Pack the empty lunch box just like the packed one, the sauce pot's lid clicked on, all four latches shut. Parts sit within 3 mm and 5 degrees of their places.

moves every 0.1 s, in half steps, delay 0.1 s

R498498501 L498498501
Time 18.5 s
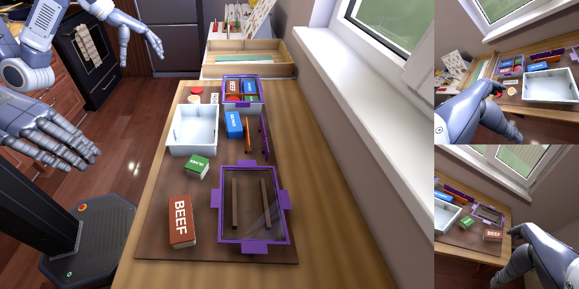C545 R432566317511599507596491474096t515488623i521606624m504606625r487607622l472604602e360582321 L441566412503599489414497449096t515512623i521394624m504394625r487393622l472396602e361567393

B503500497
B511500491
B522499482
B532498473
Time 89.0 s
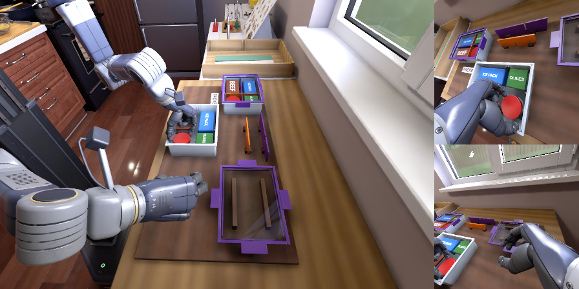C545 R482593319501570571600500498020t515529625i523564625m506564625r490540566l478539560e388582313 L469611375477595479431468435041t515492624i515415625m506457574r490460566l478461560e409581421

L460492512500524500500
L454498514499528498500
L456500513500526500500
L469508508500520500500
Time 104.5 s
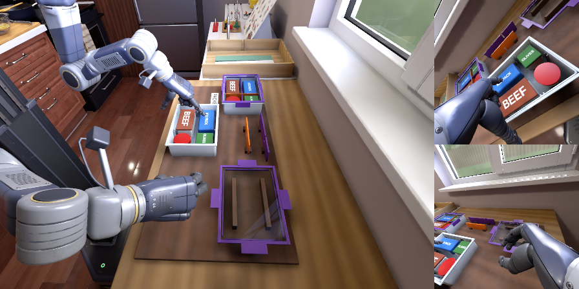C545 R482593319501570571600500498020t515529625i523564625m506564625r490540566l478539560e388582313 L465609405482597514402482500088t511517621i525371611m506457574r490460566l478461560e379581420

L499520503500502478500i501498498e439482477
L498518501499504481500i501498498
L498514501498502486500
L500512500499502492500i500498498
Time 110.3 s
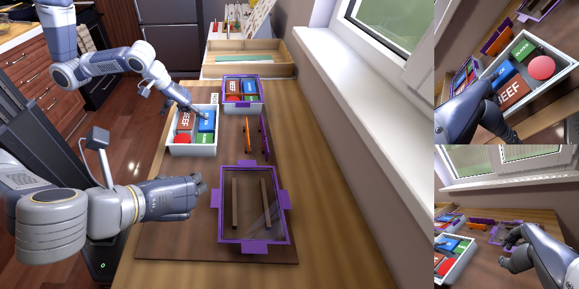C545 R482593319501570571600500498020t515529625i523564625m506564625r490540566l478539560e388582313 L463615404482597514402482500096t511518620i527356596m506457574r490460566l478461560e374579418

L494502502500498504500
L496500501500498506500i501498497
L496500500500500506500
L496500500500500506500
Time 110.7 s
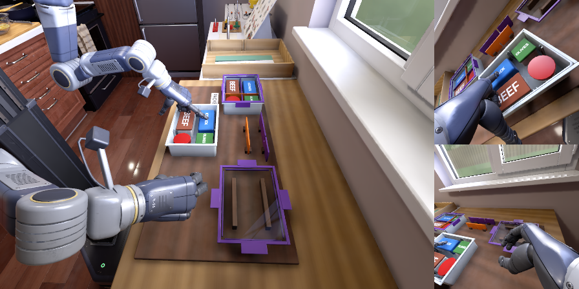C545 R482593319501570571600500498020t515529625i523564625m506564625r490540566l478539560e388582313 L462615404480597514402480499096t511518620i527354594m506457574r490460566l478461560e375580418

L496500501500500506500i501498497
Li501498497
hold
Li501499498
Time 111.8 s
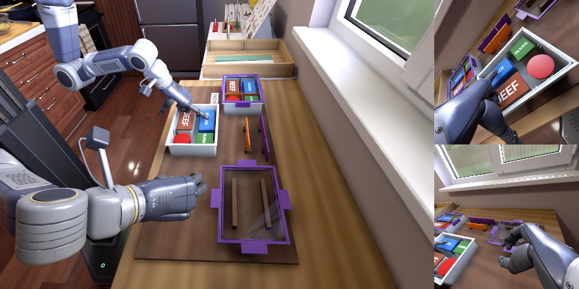C545 R482593319501570571600500498020t515529625i523564625m506564625r490540566l478539560e388582313 L462615404477596514403476499096t511518620i528350589m506457574r490460566l478461560e377580419

hold
Li499503504
hold
L494504502
hold
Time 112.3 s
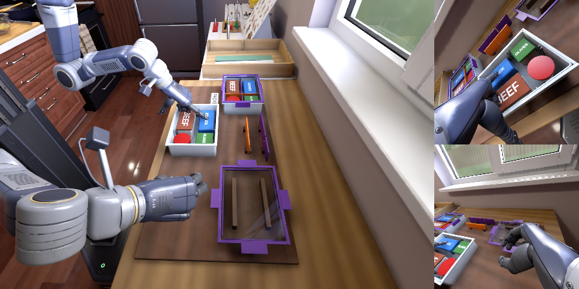C545 R482593319501570571600500498020t515529625i523564625m506564625r490540566l478539560e388582313 L462615404477596514403477500096t511518620i526353593m506457574r490460566l478461560e376580418

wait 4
L496504500
hold
L497504499
L497504497
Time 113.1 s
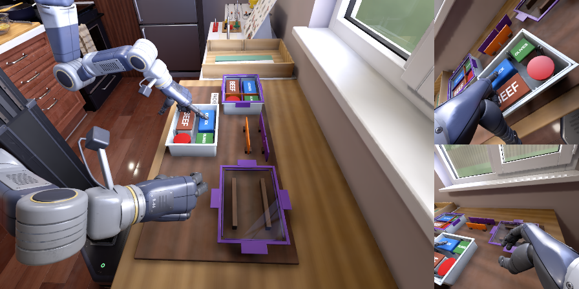C545 R482593319501570571600500498020t515529625i523564625m506564625r490540566l478539560e388582313 L462615404478596514403477500096t511518620i526353593m506457574r490460566l478461560e376580419

hold
L497504499
L497504497
hold
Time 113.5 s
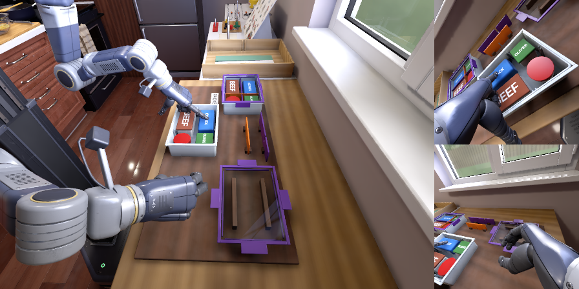C545 R482593319501570571600500498020t515529625i523564625m506564625r490540566l478539560e388582313 L463615403478597514403478499096t511518620i525354593m506457574r490460566l478461560e377580419

hold
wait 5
L497504499
hold
L495504498
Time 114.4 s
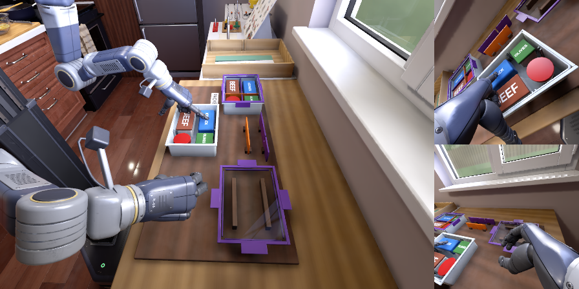C545 R482593319501570571600500498020t515529625i523564625m506564625r490540566l478539560e388582313 L463615403478597514403478499096t511518620i524354594m506457574r490460566l478461560e377580419

hold
L497504497
L496506495
hold
hold
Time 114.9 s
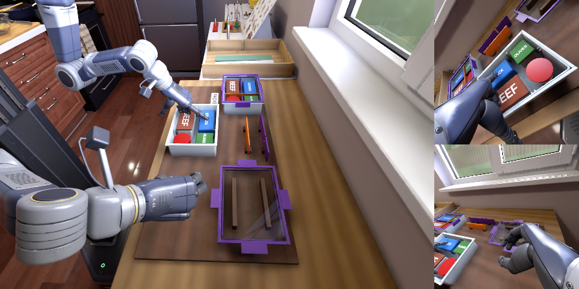C545 R482593319501570571600500498020t515529625i523564625m506564625r490540566l478539560e388582313 L463615402478597514402478499096t511518620i522354594m506457574r490460566l478461560e377580419

Li502500501
hold
hold
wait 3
L497502497
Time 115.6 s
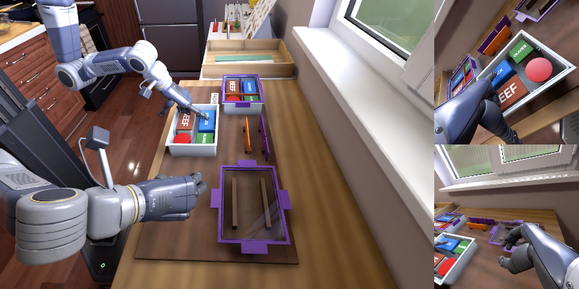C545 R482593319501570571600500498020t515529625i523564625m506564625r490540566l478539560e388582313 L463615402478596514403478499096t511518620i522353592m506457574r490460566l478461560e377580419

hold
L496504495
hold
L496504495
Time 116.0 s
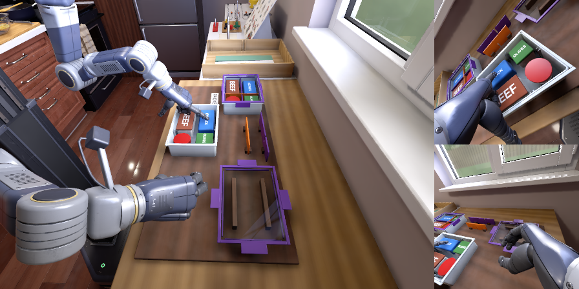C545 R482593319501570571600500498020t515529625i523564625m506564625r490540566l478539560e388582313 L463615402478596514403477499096t511518620i521353592m506457574r490460566l478461560e378580419

hold
L494504496
hold
hold
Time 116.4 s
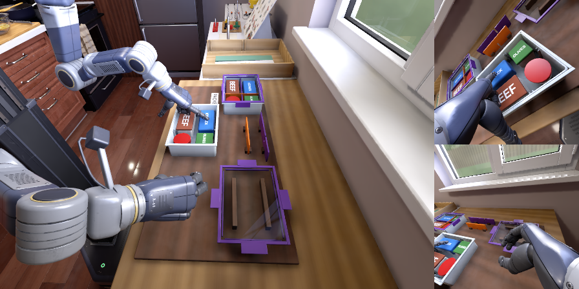C545 R482593319501570571600500498020t515529625i523564625m506564625r490540566l478539560e388582313 L462616402478596514403478498096t511518620i521352591m506457574r490460566l478461560e377580419

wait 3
L497504497
L499504496
hold
hold
Li505509511
Li505508510
hold
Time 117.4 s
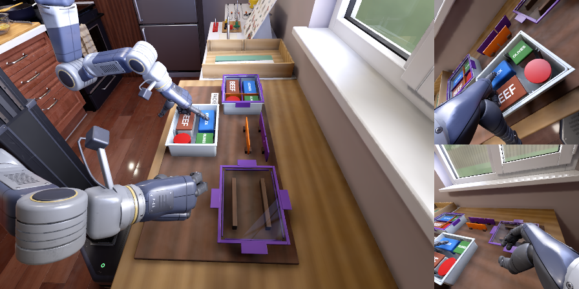C545 R482593319501570571600500498020t515529625i523564625m506564625r490540566l478539560e388582313 L463616401478597514402478498096t511518620i520353592m506457574r490460566l478461560e378580419

hold
hold
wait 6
L493508494
hold
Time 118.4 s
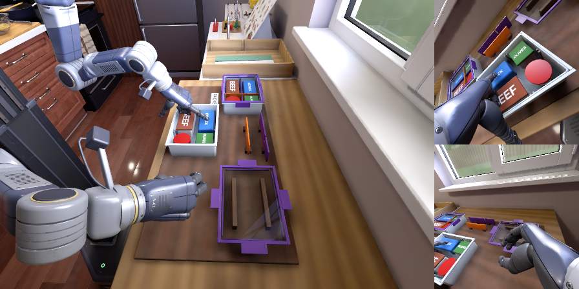C545 R482593319501570571600500498020t515529625i523564625m506564625r490540566l478539560e388582313 L463615401479597514402479498096t511518620i521355594m506457574r490460566l478461560e378580419

L493508494
L493508492
hold
L493508492
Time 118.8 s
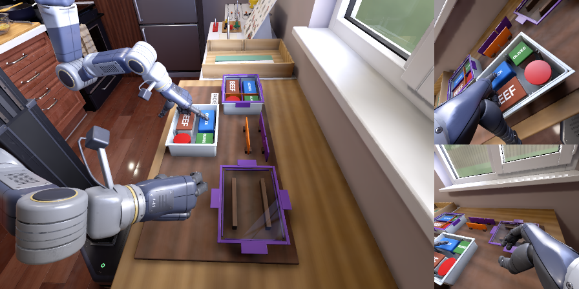C545 R482593319501570571600500498020t515529625i523564625m506564625r490540566l478539560e388582313 L463616401479597514402479498096t511518620i520355594m506457574r490460566l478461560e378580419

hold
L493506492
hold
hold
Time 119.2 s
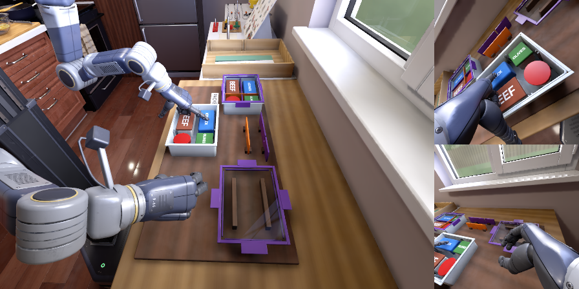C545 R482593319501570571600500498020t515529625i523564625m506564625r490540566l478539560e388582313 L463616400479597513402479498096t511518620i519355594m506457574r490460566l478461560e378580420

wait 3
L493508494
hold
hold
L493508492
hold
L493508492
L493508492
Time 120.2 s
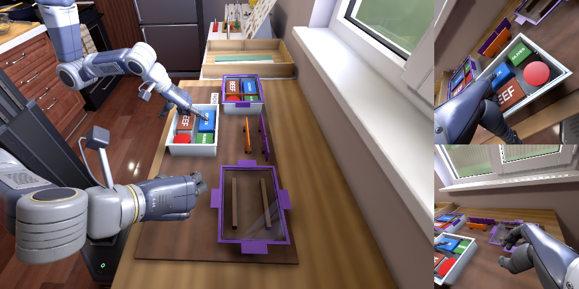C545 R482593319501570571600500498020t515529625i523564625m506564625r490540566l478539560e388582313 L463616400479597513402479498096t511518620i518355594m506457574r490460566l478461560e378581420

L493508492
hold
hold
L493508494
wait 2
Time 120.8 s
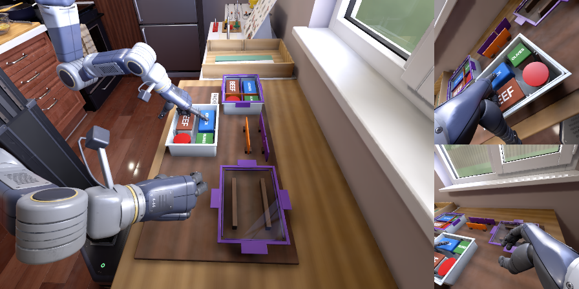C545 R482593319501570571600500498020t515529625i523564625m506564625r490540566l478539560e388582313 L463616399479597513402479497096t511518620i518355594m506457574r490460566l478461560e378581420

L493508494
hold
L493508492
L494508490
hold
L493508492
L493508492
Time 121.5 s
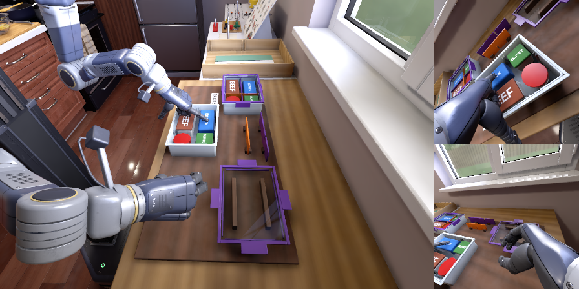C545 R482593319501570571600500498020t515529625i523564625m506564625r490540566l478539560e388582313 L463616399479597513402479497096t511518620i518355594m506457574r490460566l478461560e379581420

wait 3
L493508494
hold
hold
L494490502t504494503i498541530
L497468510500504506500i497555534
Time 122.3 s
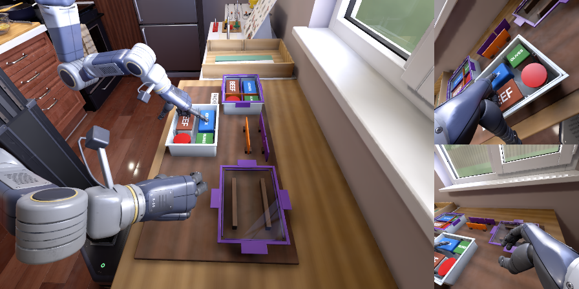C545 R482593319501570571600500498020t515529625i523564625m506564625r490540566l478539560e388582313 L463616398479597513402479497096t511518620i518355594m506457574r490460566l478461560e379581420

L504448516499504498500i496555528
L510440520499504492500i499538513
L530442522500504483500i500508502
L551454520501504476500i500487497
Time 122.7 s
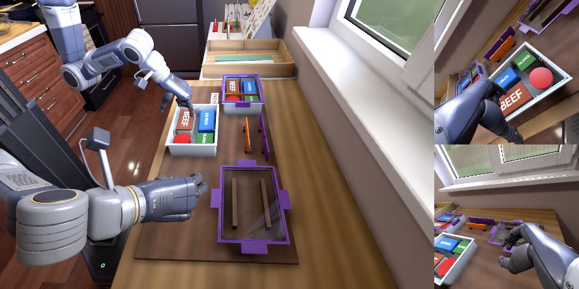C545 R482593319501570571600500498020t515529625i523564625m506564625r490540566l478539560e388582313 L465605401483598513402483500064t515513623i515411628m506457574r490460566l478461560e381581421

L568476518499504470500i500483496
L577492519498504468500i500486496
L578500518500504468500
L574504518499504470500
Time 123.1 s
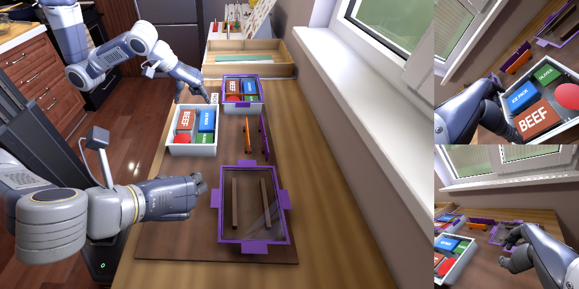C545 R482593319501570571600500498020t515529625i523564625m506564625r490540566l478539560e388582313 L480599405504599513400503503070t515512623i515398625m506457574r490460566l478461560e384582421

L550518512500504478500
L526532507499502487500
L510538503499500492500
L501534502
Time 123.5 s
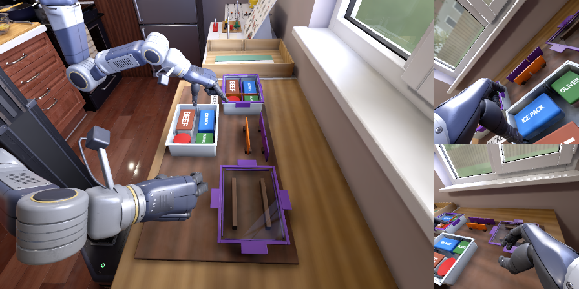C545 R482593319501570571600500498020t515529625i523564625m506564625r490540566l478539560e388582313 L493604408520597513402520505070t515512623i515398625m506457574r490460566l478461560e384581420

L498520501
L497506499500500500500
hold
hold
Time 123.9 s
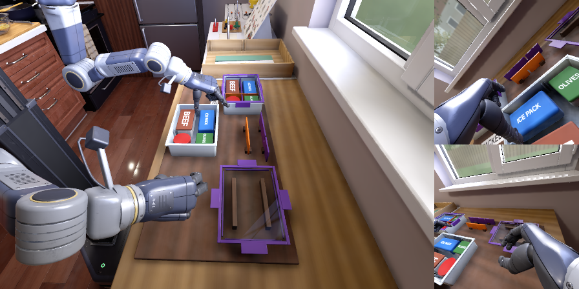C545 R482593319501570571600500498020t515529625i523564625m506564625r490540566l478539560e388582313 L493608408521597513402521505070t515512623i515398625m506457574r490460566l478461560e382581420

hold
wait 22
L498506501
L498514501
L497516503
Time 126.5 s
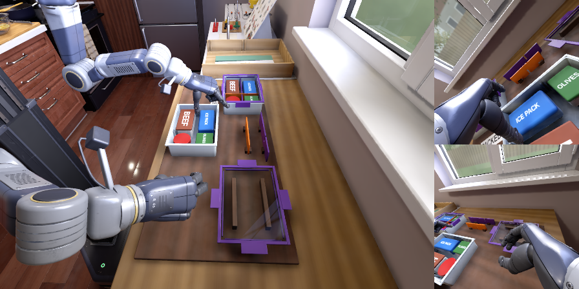C545 R482593319501570571600500498020t515529625i523564625m506564625r490540566l478539560e388582313 L493609408521597513402520505070t515512623i515398625m506457574r490460566l478461560e382581420

L496514501
hold
hold
hold
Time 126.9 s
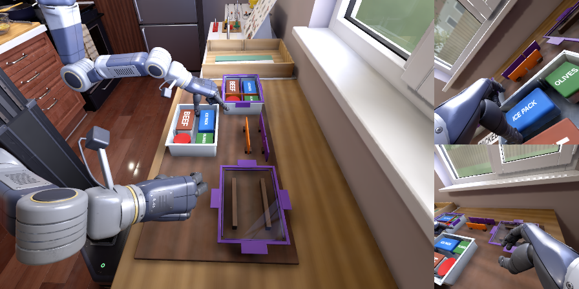C545 R482593319501570571600500498020t515529625i523564625m506564625r490540566l478539560e388582313 L493611408521597513402520505070t515512623i515398625m506457574r490460566l478461560e381581419

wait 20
L500500500
hold
L499500498
L499498498
L499498498
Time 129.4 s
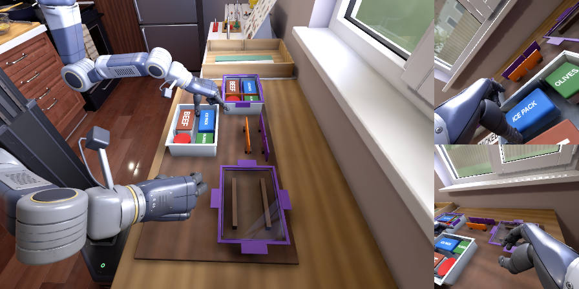C545 R482593319501570571600500498020t515529625i523564625m506564625r490540566l478539560e388582313 L493611408521597513402520505070t515512623i515398625m506457574r490460566l478461560e382581420

L499500498
L499500498
hold
hold
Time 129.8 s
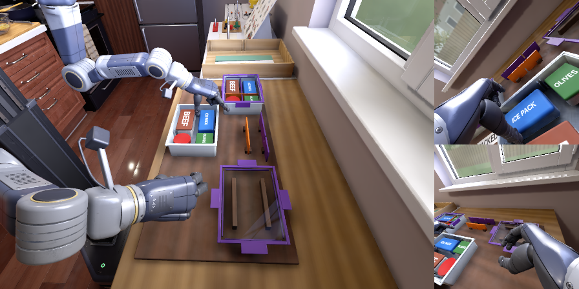C545 R482593319501570571600500498020t515529625i523564625m506564625r490540566l478539560e388582313 L493611407521597513402520505070t515512623i515398625m506457574r490460566l478461560e382581420

Lt501500500
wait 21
L499500498
hold
L499498496t500499500
L500498496
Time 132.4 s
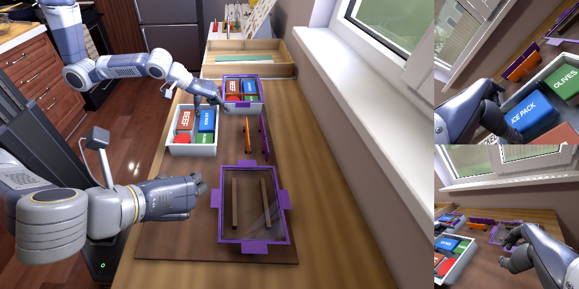C545 R482593319501570571600500498020t515529625i523564625m506564625r490540566l478539560e388582313 L493612407521597513402520505071t515513623i515398625m506457574r490460566l478461560e382581420

hold
hold
L499498498
hold
Lt500498501
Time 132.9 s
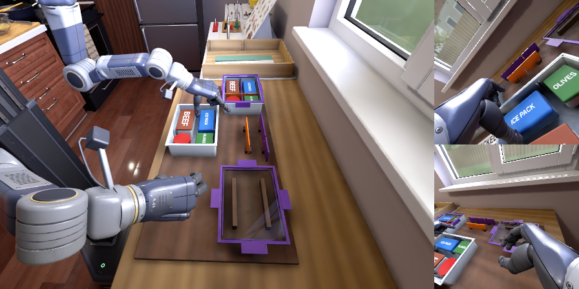C545 R482593319501570571600500498020t515529625i523564625m506564625r490540566l478539560e388582313 L494611406521597513402520505071t515513622i515397625m506457574r490460566l478461560e383581420

Lt501497501
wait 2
Lt501497500
hold
Lt501496500
Lt501496501
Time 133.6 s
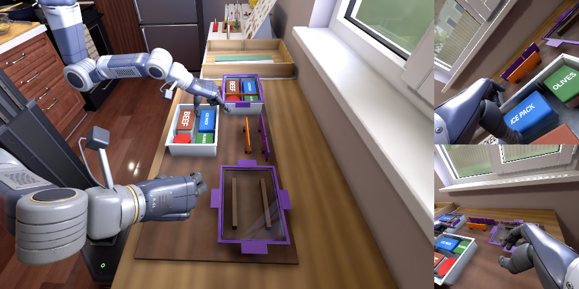C545 R482593319501570571600500498020t515529625i523564625m506564625r490540566l478539560e388582313 L494611406521597513402520505069t515511622i515397625m506457574r490460566l478461560e383581420

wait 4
Lt502497501
Lt502498501
hold
hold
Lt501498500
hold
hold
hold
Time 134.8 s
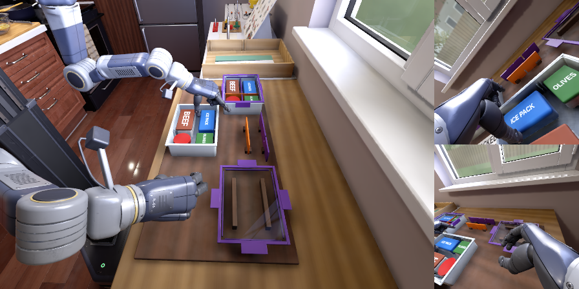C545 R482593319501570571600500498020t515529625i523564625m506564625r490540566l478539560e388582313 L494611406521597513402520505068t515510623i515397624m506457574r490460566l478461560e383581420

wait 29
Lt502499500
hold
hold
L498488501
L496476501t501499500
L496472500t499501500
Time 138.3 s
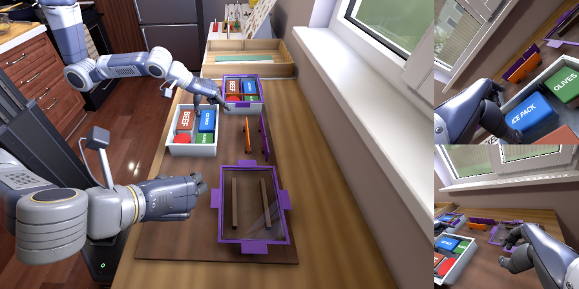C545 R482593319501570571600500498020t515529625i523564625m506564625r490540566l478539560e388582313 L494609406521597513402520505067t517509623i515396624m506457574r490460566l478461560e383581420

L496472500t498503500
L496482501
hold
hold
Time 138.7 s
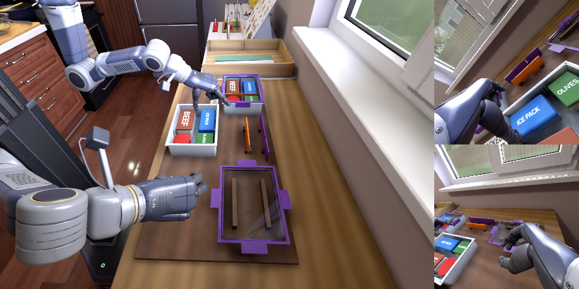C545 R482593319501570571600500498020t515529625i523564625m506564625r490540566l478539560e388582313 L493605406521597513402521505070t515512623i515396624m506457574r490460566l478461560e384582421

Lt500501500
hold
L498500501
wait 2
L492496501499498509500t500491502i500503501
L484494502500498517500t500490502i500505501
L478492504502498525500i500505501
